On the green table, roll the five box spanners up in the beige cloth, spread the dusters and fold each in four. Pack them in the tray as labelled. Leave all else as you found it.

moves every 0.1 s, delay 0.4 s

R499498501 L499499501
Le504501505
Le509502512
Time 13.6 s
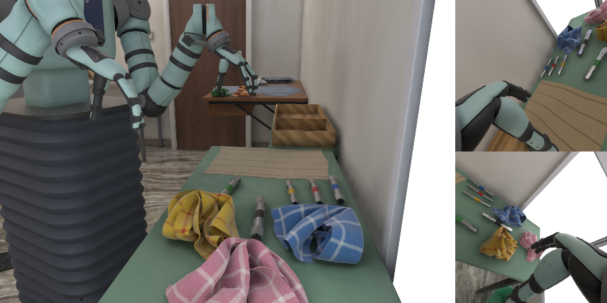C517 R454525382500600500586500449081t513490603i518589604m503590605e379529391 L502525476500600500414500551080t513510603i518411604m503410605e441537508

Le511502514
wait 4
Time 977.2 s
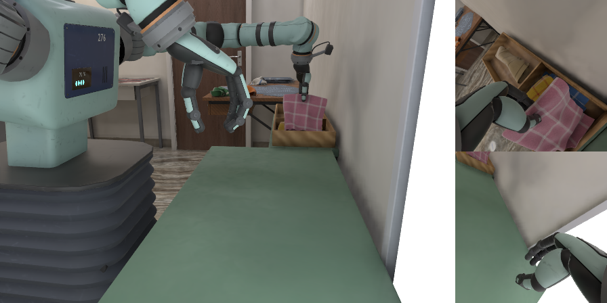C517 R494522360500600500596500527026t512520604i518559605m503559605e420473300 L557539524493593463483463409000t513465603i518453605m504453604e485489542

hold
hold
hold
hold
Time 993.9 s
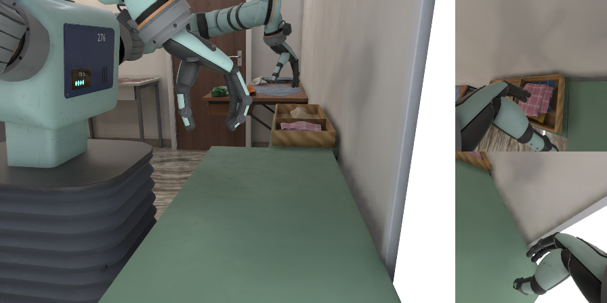C517 R492521360497600500598503522042t512512605i518566605m503567605e421473300 L537523501487599489422483440080t512511603i518410604m503410606e476481549

R497498501500502501500t500498500i500502500m500503500 L483497491500516498500
R497498501t500493500i500507500m500507500 L483497492500517499500
R498498501499502501500t500497500i500503500m500503500 L483498491500517499500
R497498500499502501500t500493500i500507500m500507500 L483498491500516499500
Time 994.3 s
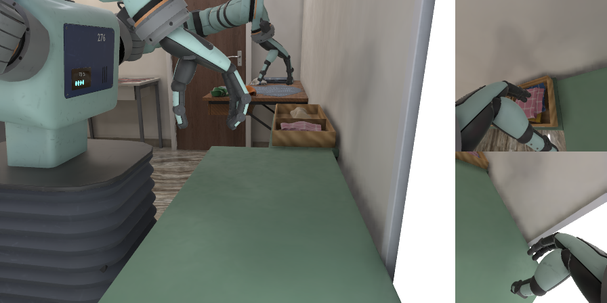C517 R491520361497600500598503518055t513506605i518573606m503573606e421473300 L528520495488599495407487464080t512511603i518410604m503410606e472480552

R497498500500502501500t500496500i500503500m500503500 L482497492499516499500
R497497500t500492500i500507500m500507500 L482497491499517499500e488498506
R497497501500502500500t500496500i500503500m500504500 L482497491500517499500e490500505
R497498501t500495499i500505499m500506500 L482498492500517499500e489495503
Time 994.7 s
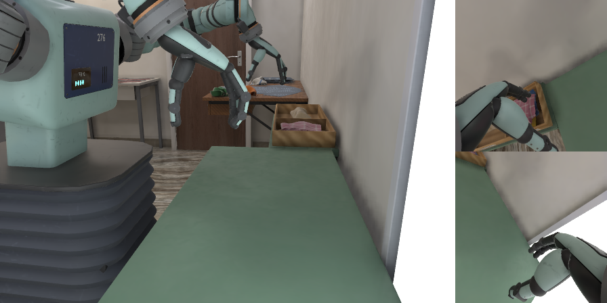C517 R490520361495600499599505516065t513501605i518578606m503578606e422473300 L522520492489599498402489486080t512511603i518410604m503410606e466478555

R497498500500502501500t500497499 L483498491500517499500e489495504
R498498500500502501500t500495499i500505499m500505500 L483498491500516499500e489492503
R498498500500502501500 L484498492499515499500e488492503
L490498495499510499500
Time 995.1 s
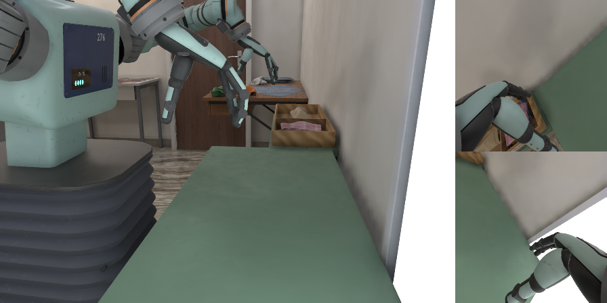C517 R489520361494600499599506513078t513494605i518584606m503585606e422472300 L514520488491600501401491512080t512511603i518410604m503410606e461477557

L496498499
hold
hold
hold
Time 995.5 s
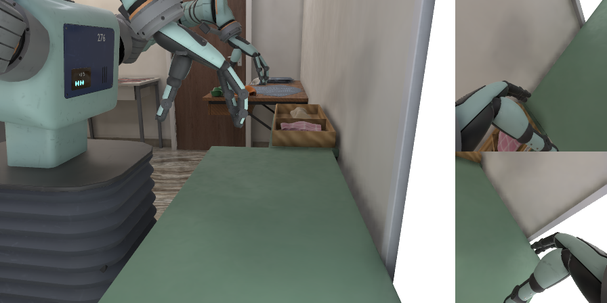C517 R489519361493600500599507510081t512489603i518588605m503589606e422472300 L509519485494600502406493533080t512511603i518410604m503410606e456473558

hold
hold
hold
hold
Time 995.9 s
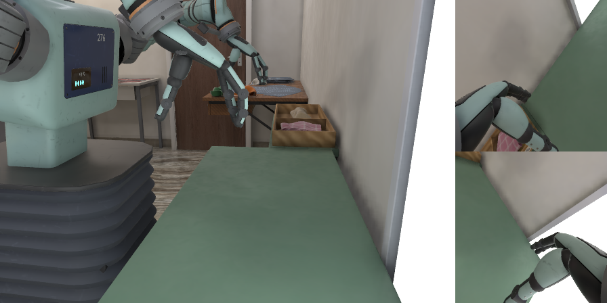C517 R489519361493600500599507510081t512489603i518588605m503589606e422472300 L509519485494600502406493533080t512511603i518410604m503410606e455473558

hold
hold
hold
hold
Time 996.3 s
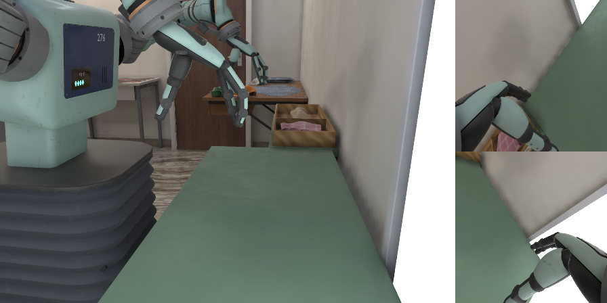C517 R489519361493600500599507510081t512489603i518588605m503589606e422472300 L509519485494600502406493533080t512511603i518410604m503410606e455473558

hold
hold
hold
hold
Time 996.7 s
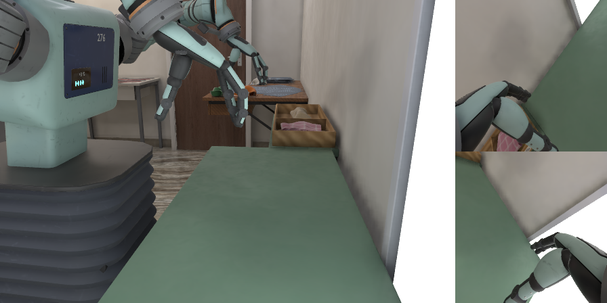C517 R489519361493600500599507510081t512489603i518588605m503589606e422472300 L509519485494600502406493533080t512511603i518410604m503410606e455473558

done
